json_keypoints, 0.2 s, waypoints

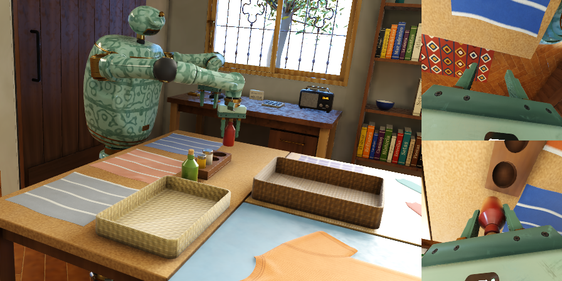R 604 -70 106, 0 1 -100, -87 -50 -1, 47. L 372 228 155, -1 0 -100, -100 1 1, 60. Base. Camera 1133 -1570 505, -36 89 -26, 91 40 8
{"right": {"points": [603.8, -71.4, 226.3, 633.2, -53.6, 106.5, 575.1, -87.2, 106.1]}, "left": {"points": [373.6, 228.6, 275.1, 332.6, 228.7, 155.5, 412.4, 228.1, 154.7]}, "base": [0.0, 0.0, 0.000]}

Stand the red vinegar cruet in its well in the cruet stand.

{"right": {"points": [601.3, -124.8, 229.7, 626.7, -109.0, 109.7, 575.4, -138.6, 109.6]}, "left": {"points": [373.3, 228.2, 275.3, 332.3, 228.5, 155.7, 412.1, 227.9, 154.9]}, "base": [0.0, -0.1, 0.000]}
